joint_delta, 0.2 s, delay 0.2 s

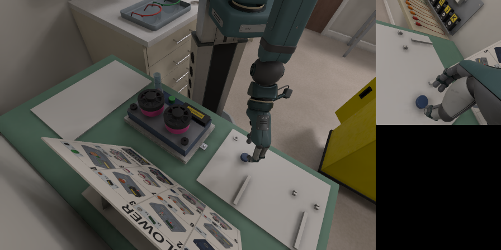R joints 18 43 125 -25 0, 521 -130 76, -1 0 -100, 95 -30 -1, 40, tips 15 19 124, 24 75 126, 7 74 125. Torso joints 738. Base. Camera 716 -421 563, -54 20 -81, 26 96 6

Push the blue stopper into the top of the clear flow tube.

R500527491476500501t500500500m500500500 B500500500
